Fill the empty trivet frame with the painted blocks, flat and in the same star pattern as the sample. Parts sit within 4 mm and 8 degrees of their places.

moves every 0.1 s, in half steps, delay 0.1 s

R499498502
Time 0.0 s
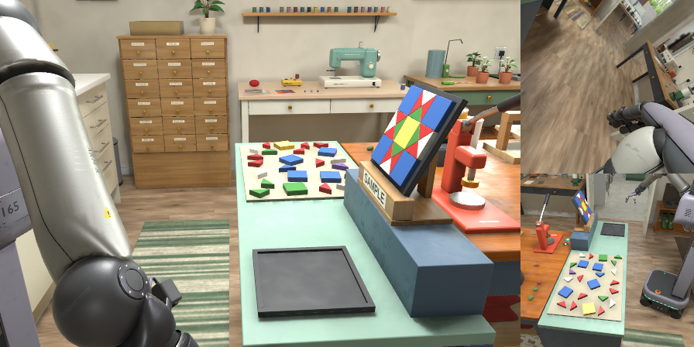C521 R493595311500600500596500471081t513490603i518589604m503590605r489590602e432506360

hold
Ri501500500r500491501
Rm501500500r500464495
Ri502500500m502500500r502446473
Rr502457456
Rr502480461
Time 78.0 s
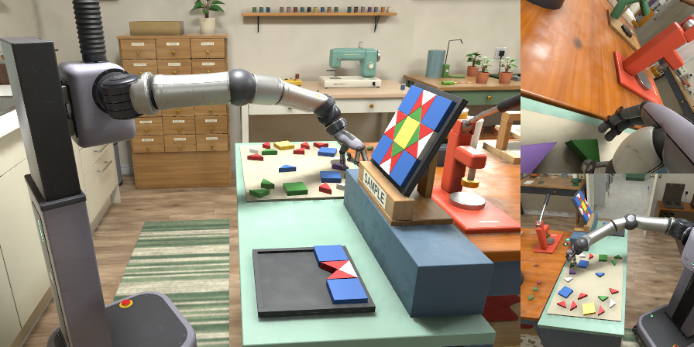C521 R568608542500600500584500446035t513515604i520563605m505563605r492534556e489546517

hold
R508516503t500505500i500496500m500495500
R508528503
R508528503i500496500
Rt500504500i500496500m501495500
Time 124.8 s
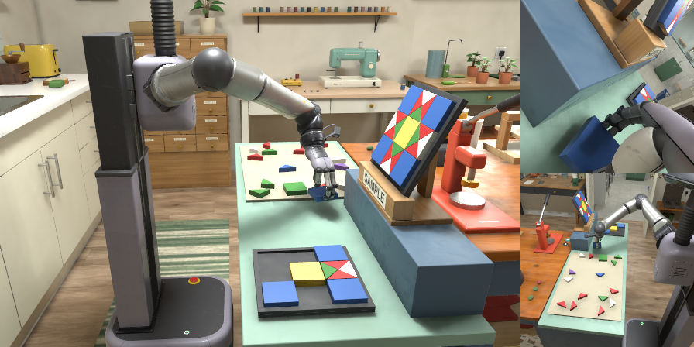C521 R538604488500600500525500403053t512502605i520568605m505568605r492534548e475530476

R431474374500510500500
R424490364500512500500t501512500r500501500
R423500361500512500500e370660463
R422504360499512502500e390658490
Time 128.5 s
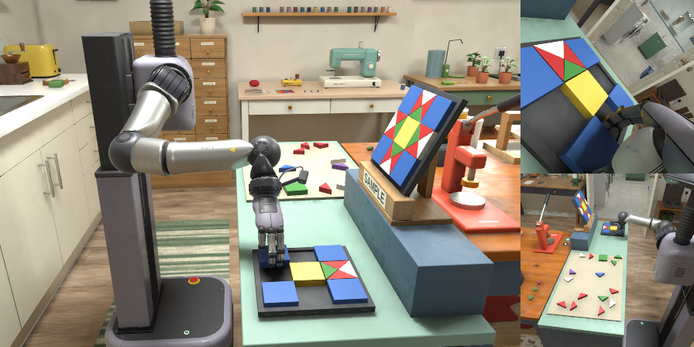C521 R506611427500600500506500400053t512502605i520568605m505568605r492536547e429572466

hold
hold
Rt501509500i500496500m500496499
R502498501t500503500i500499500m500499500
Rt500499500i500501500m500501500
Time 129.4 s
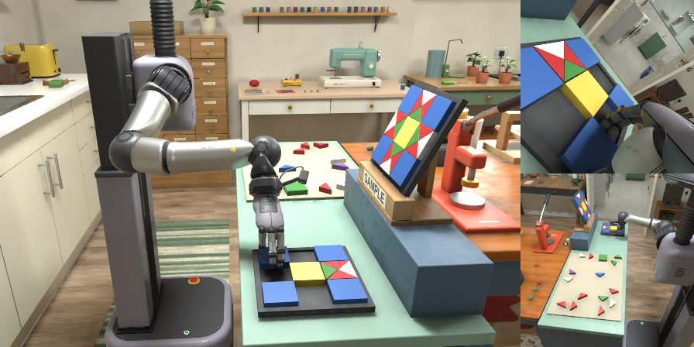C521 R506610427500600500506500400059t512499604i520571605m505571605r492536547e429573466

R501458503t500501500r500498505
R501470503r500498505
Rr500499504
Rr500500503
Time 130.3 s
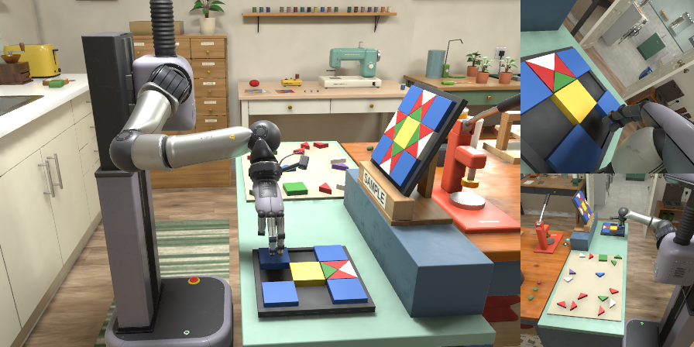C521 R506602428500600500504500400058t513504605i520575606m505574605r492534555e431570465

R534454584500538500500t500501500i499500500m500499500
R541456616500546500500t500505500i499498500m500497500r500500499
R541466641500552500500t500502500i500496500m500497500r500501500
R535482656500550500500t500504500i500496500m500495500r500500501
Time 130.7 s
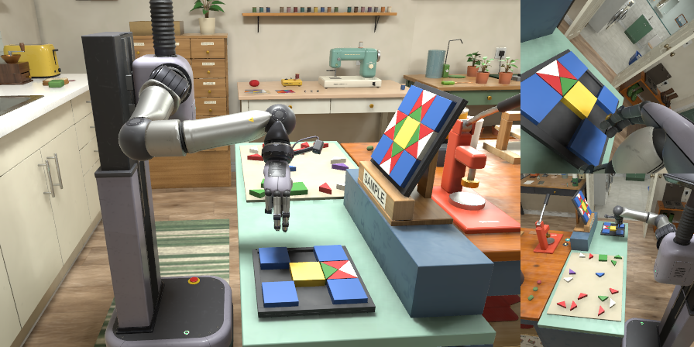C521 R511596440501600500486500401046t513510605i520569606m505568605r492534555e438562463

R525492664501546503500t500501500i500499500m500499500r500500501
R513500667501540503500t500506500i500498500m500498500r500500499
R503502670502534501500t500502500m500499500r500500499e599386547
R491502671502528501500t500503500i500497500m500498500e591384561
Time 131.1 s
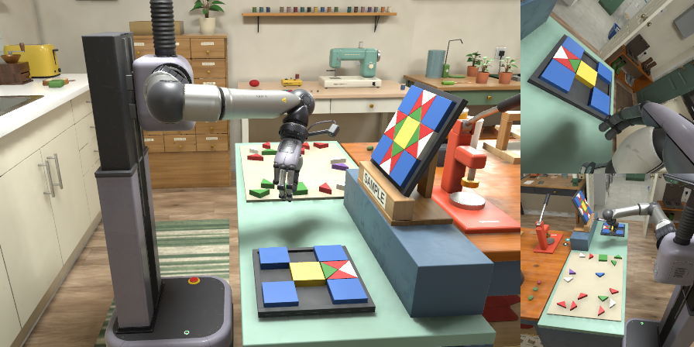C521 R516593470500600499458499409036t513515605i520565606m505564605r492534555e459537467

R482502666503526499500t500499500i500499500m500499500e584380578
R473502644503524499500m500500501r500500501e571394583
R472506622502520501500m500501500e559386602
R470508603503518502500e549368636
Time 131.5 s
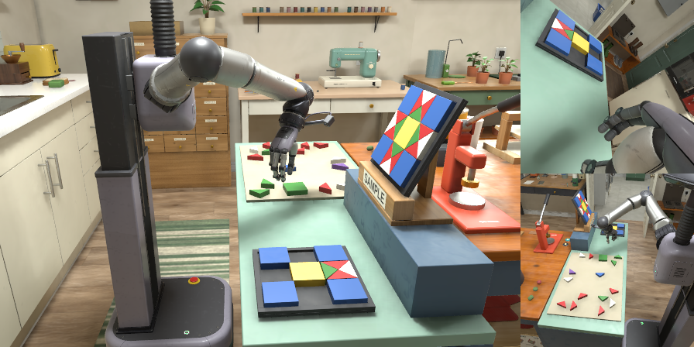C521 R514594494500600499446499416035t513516605i520563606m505563605r492534555e470522477

R468516595503524502500e545362677
R464526594503534499500e538386702
R462536593502540497500e533426698
R467550579501542496500e532468668
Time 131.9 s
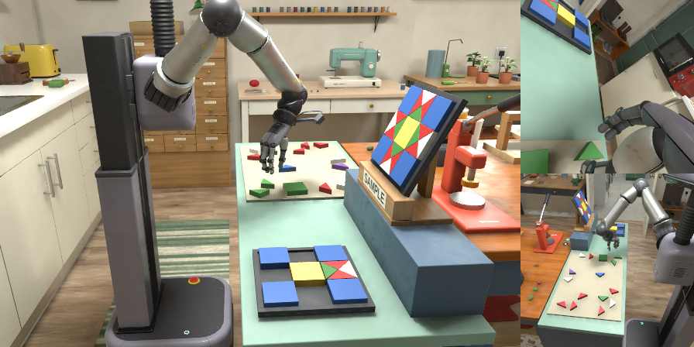C521 R508596511498600499436498424036t513515605i520563606m505564605r492534556e479501504

R473562559501540498500e532500629
R482558536501530498500e528516585
R489546519e521516551
R494526508501508498500e510508524
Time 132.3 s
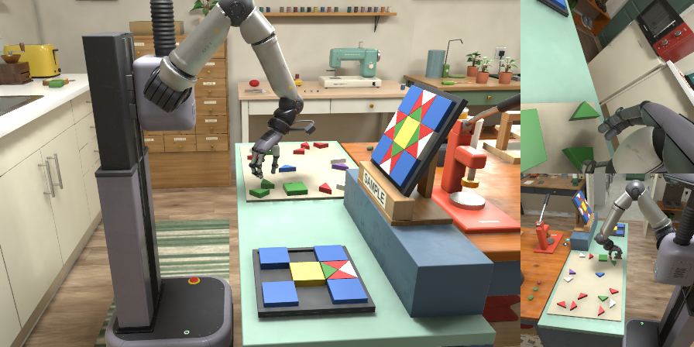C521 R503605522500600499420499440036t513515605i520563606m505564605r492534556e486499529

hold
hold
hold
hold
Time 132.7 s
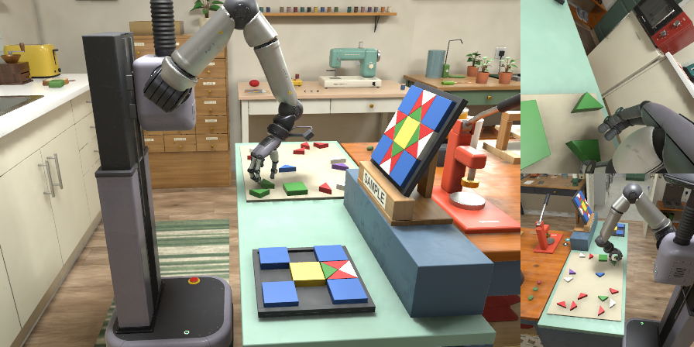C521 R503608523500600500418500443036t513515605i520563606m505564605r492534556e487501532

R499502502
R501506503t500505500i500494500m500495500
R501518503e505506518
R501526503t500505500i500494500m500495500e509510526
Rt500505500i500494500m500495500e507508522
Rt500505500i500494500m500495500
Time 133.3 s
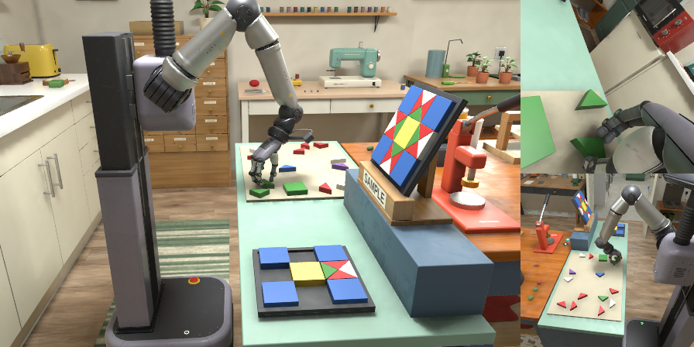C521 R503611523500600500418500443024t513521605i520556606m505558605r492534556e489503535

Rt500505500i500494500m500495500
Rt500501500i500498500m500499500
Rt500506498i499497498m500499499r500500499
Rt501511497i499495498m500497498r500500497
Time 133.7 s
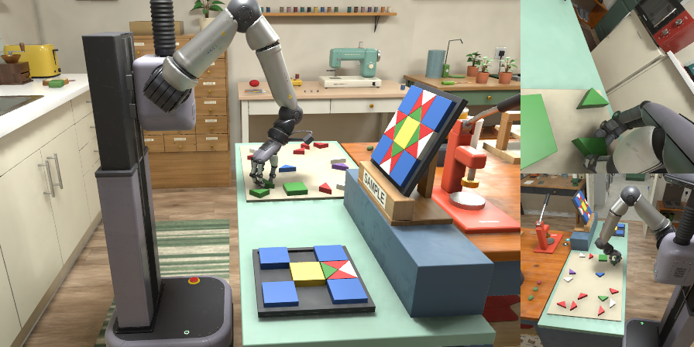C521 R503611523500600500418500443020t513521605i520553606m505555605r492534556e489503535

Rt501512496i499494498m500495498
Rt501511497
Rt501511497i499493498r500500498
Rr500500498
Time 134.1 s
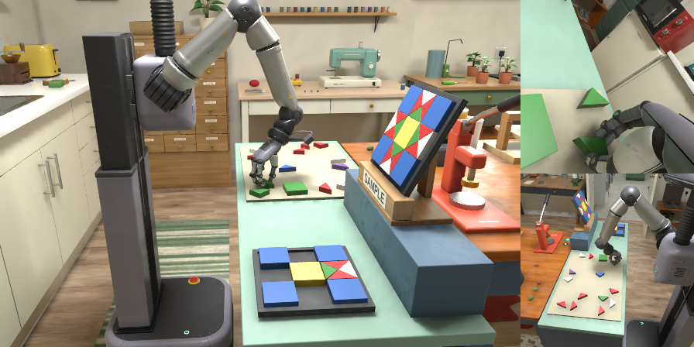C521 R503611523500600500418500443018t513524604i520553605m505555605r492534552e489503535

Rr500500498
hold
R497502501m500495498r500500498
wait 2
Rr500501498
hold
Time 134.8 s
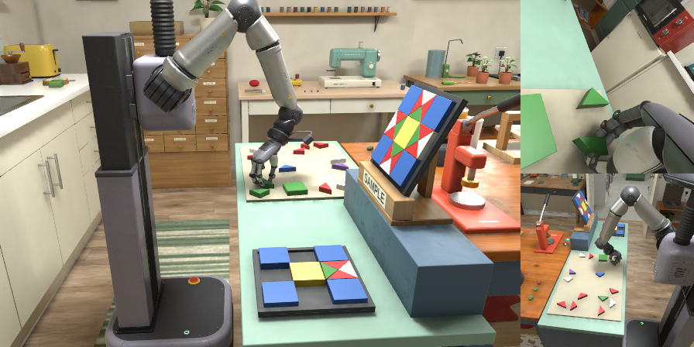C521 R503612523500600500418500443018t513524604i520553605m506555605r492535548e489503535

hold
R499492502
R500478500r500501499e480480511
R506460492500502500500e469470520
R512446479500508500500e465468527
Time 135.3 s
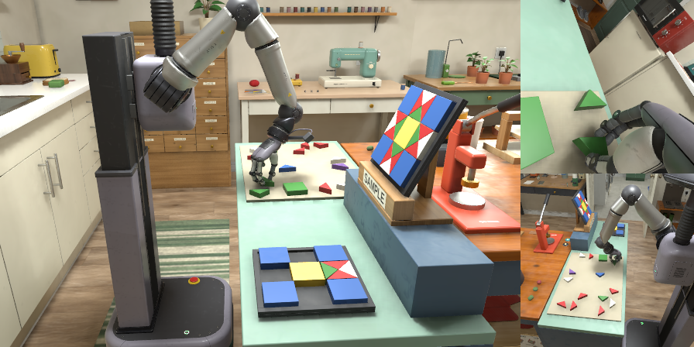C521 R503609523500600500418500443018t513524604i520553605m506555605r492536547e488502536

R525442457500516500500e471476524
R537446433500526500500e487492515
R545464404500536500500e511508481
R542480383500542500500e527522443
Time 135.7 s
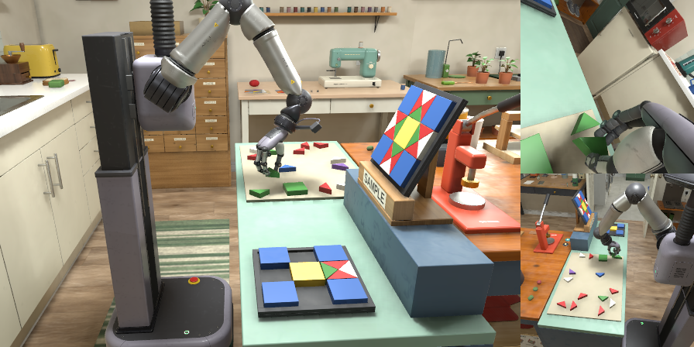C521 R507600515500600500412500452018t513524604i520553605m506555605r492536547e484498540

R525494366500548500500e528526417
R502500360500548500500e519524409
R481500373498544499500e508518415
R471500395497536501500e499512428
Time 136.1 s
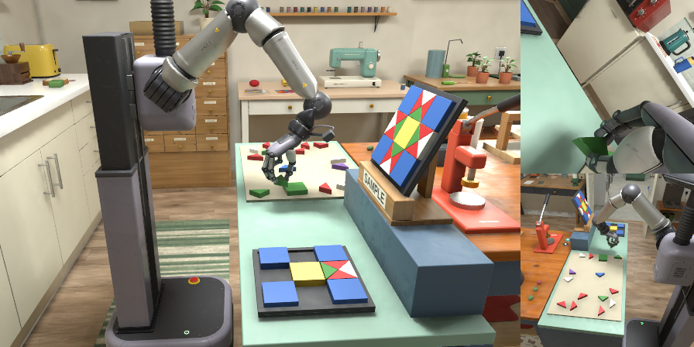C521 R512598492500600501402500478018t513524604i520553605m506555605r492536547e489502528

R472500425497526501500
R478502451497518501500
R488502475
hold
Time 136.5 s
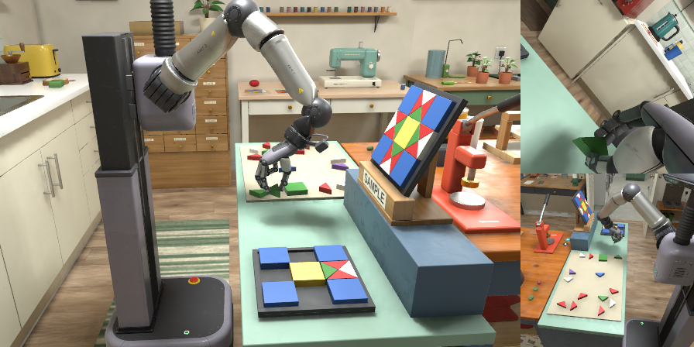C521 R507598479500600500400500494018t513524604i520553605m506555605r492536547e489505517

R498500499
hold
hold
Rt502511497 B498498503
B493493511
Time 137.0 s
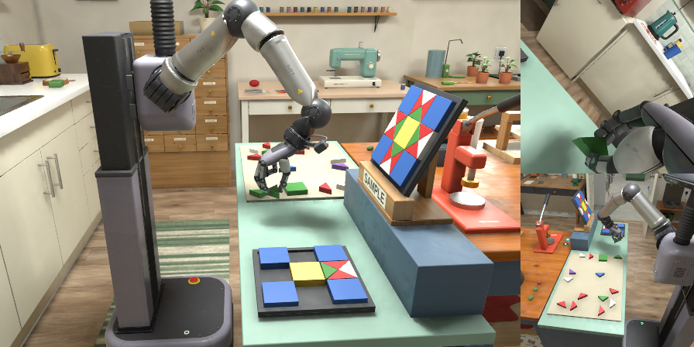C521 R507598478500600499400500495018t513524604i520553605m506555605r492536547e489505516

B485484522
B477476533
B471468543
B466462552
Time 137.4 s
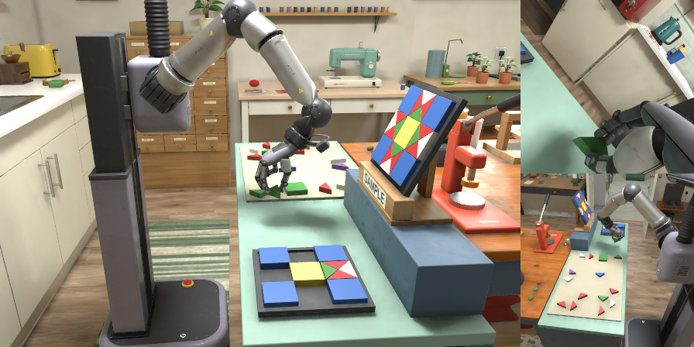C521 R507598478500600499401500488018t513523604i520553605m506555605r492536547e486505514

B461456559
B458453564
R505498511500500500500 B457450567
R512502518 B457450567
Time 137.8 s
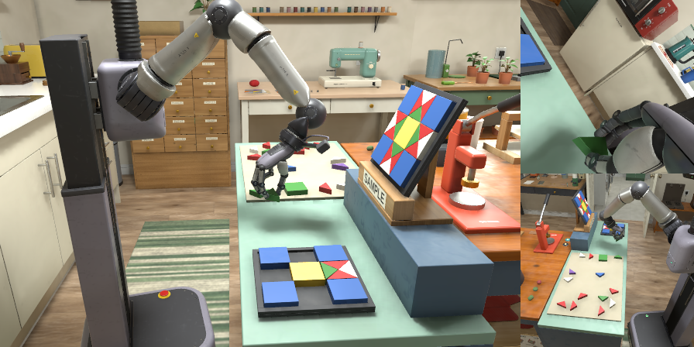C521 R506598473501600500405501469018t513523604i520553605m506555605r492536547e479505506

B458452566
B460455562
B464459556
B468465548
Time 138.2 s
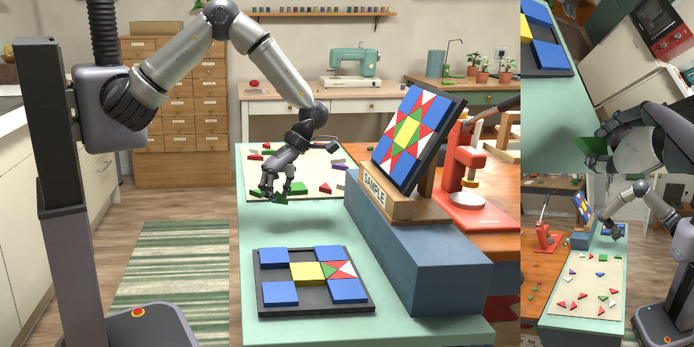C521 R509599471500600500412500453018t513523604i520553605m506555605r492536547e474503501

B474472538
B481480528
B490488517
hold
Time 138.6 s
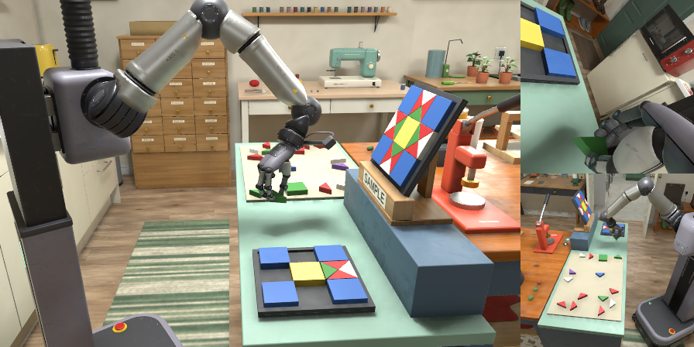C521 R507597469501600500418501442018t513523604i520553605m506555605r492536547e471503494

hold
hold
hold
hold
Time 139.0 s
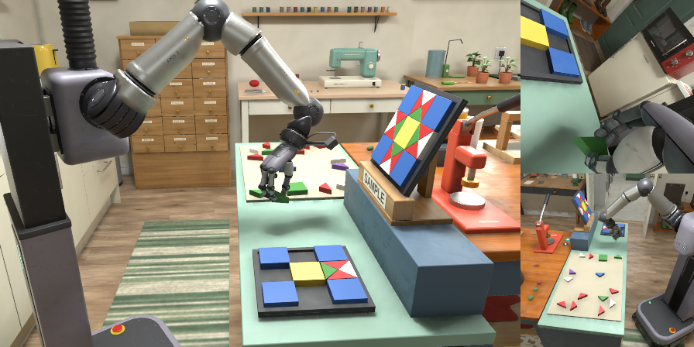C521 R509598470500600500419500442018t513523604i520553605m506555605r492536547e472504494

hold
hold
R505502493500504500500
R510502478500508500500
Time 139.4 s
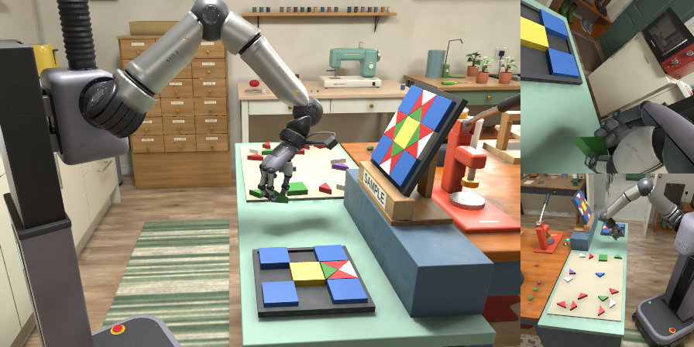C521 R509598470500600500419500442018t513523604i520553605m506555605r492536547e472504494

R521502449500514500500
R532502422500522500500
R536502391500530500500
R535502369500538500500e544548399
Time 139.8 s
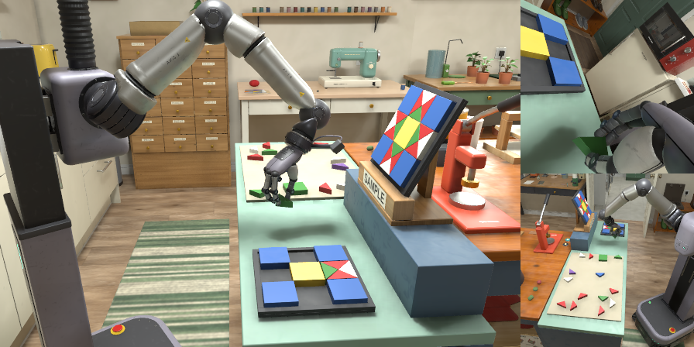C521 R512598462500600500415500448018t513523604i520553605m506555605r492536547e475506489

R521502351498542499500e537550387
R504504347498544499500e526550382
R483510352498542499500
R470520365500538500500
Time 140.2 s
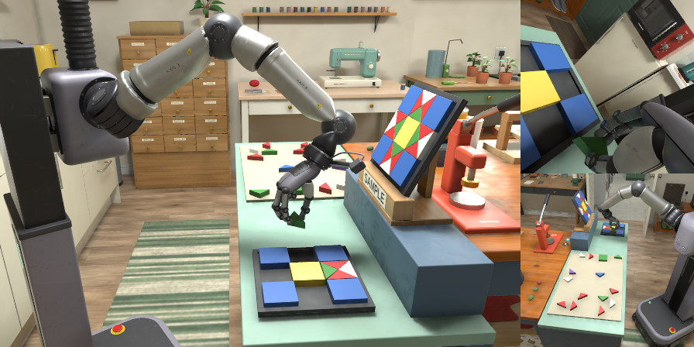C521 R516598434500600500404500473018t513523604i520553605m506555605r492536547e481514469

R466534388499532502500
R468544417497524501500
R478542451498516499500
R487532476498508499500
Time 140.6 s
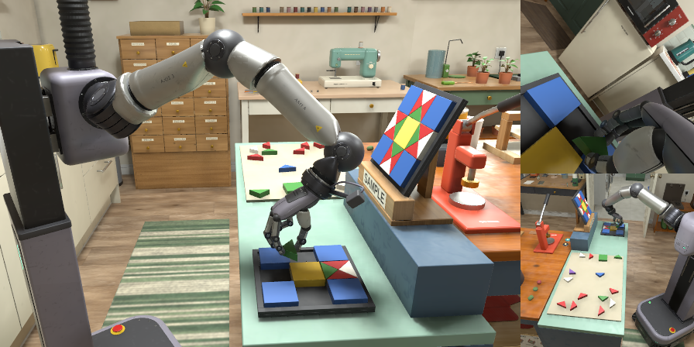C521 R511604415500600500400500491018t513523604i520553605m506555605r492536547e482521459

R495518494
R497508501
hold
hold
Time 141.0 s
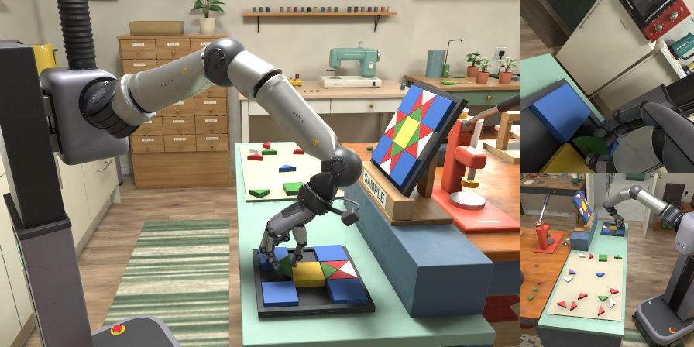C521 R510607413500600500400500493018t513523604i520553605m506555605r492536547e483522457

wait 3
R500502507
R499502509
hold
hold
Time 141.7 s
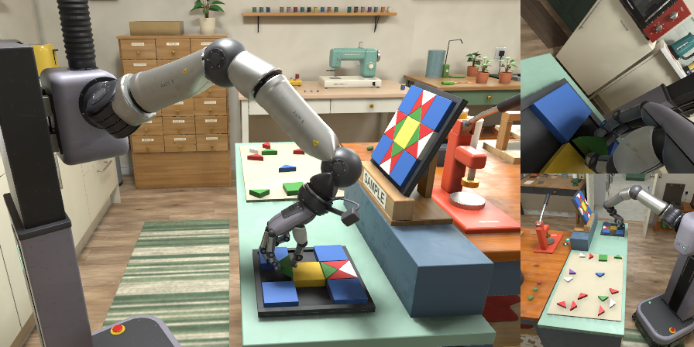C521 R510607413500600500400500493018t513523604i520553605m506555605r492536547e483522457

hold
R499500504
R499502504
R497504505500498500500
R497508505
R498512503
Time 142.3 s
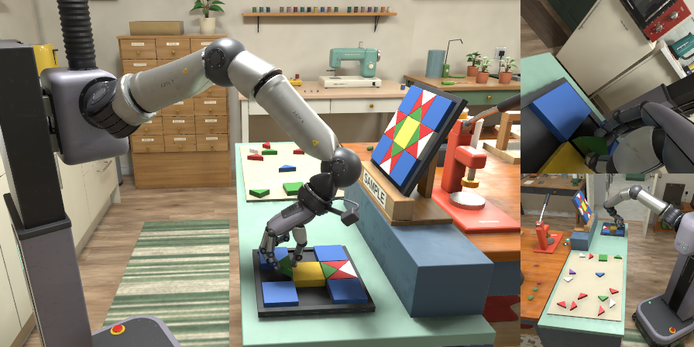C521 R510607414500600500400500493018t513523604i520553605m506555605r492536547e483522458

R501512503
R502510504
hold
hold
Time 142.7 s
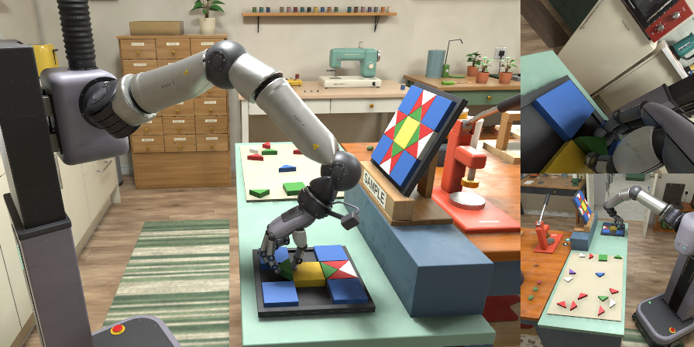C521 R510609413500600500400500493018t513523604i520553605m506555605r492536547e483523457

hold
Rt501508498i499494498m500496499
Rt500503499i500498499m500498499
R499500504t500499500i500501500m500501500
Rt500498500i500502500m500502500
Rt500497500i500504500m500504500
